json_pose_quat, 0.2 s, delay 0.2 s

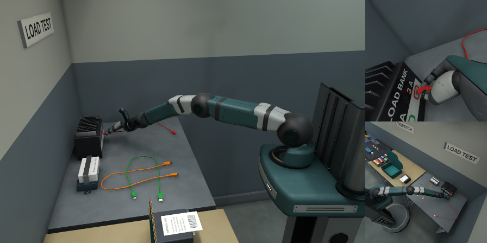R 814 -446 59, 89 14 -43, 3 -97 -25, 0, tips 9 39 123, 16 58 126, 6 45 63. Base. Camera 425 793 705, 0 -90 -43, -100 0 0
{"arm": {"position": [0.814, -0.446, 0.059], "rotation": [0.115, -0.844, 0.052, -0.521], "gripper": 0.000, "thumb": [0.009, 0.039, 0.123], "index": [0.016, 0.058, 0.126], "middle": [0.006, 0.045, 0.063]}, "base": [0.000, 0.000, 0.000]}

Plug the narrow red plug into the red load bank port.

{"arm": {"position": [0.819, -0.441, 0.054], "rotation": [0.115, -0.844, 0.050, -0.521], "thumb": [0.018, 0.067, 0.110], "index": [0.022, 0.026, 0.110]}}
